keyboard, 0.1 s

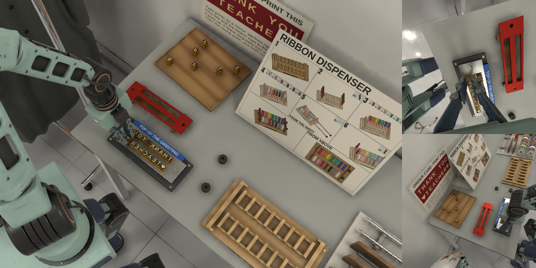R -182 1068 446, 13 99 -9, 62 -1 79, 14. Camera 1129, 3 92 39, 100 -3 0

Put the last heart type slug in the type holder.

> f1 x6
